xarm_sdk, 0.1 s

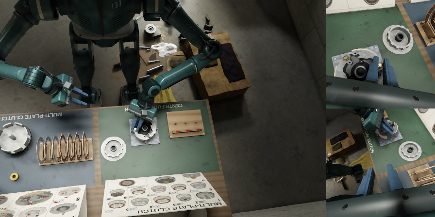R 419 -94 1025, 10 66 -75, 99 -14 1, 29. L 513 106 888, 55 -33 -76, -50 -86 2, 11. Base. Camera 870 35 2036, -35 17 -92, 13 98 13
right.set_servo_cartesian([419.3, -94.0, 1024.8, 179.5, -41.6, 82.2])
right.set_gripper_position(222)
left.set_servo_cartesian([513.0, 105.9, 888.3, 178.7, -40.1, -29.3])
left.set_gripper_position(86)
base.move(0.0, 0.0, 0.0)

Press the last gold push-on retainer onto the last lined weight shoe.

right.set_servo_cartesian([419.3, -94.0, 1024.8, 179.5, -41.7, 82.2])
left.set_servo_cartesian([513.0, 106.5, 885.4, 178.8, -40.1, -29.3])
left.set_gripper_position(0)
base.move(0.0, -0.1, 0.0)
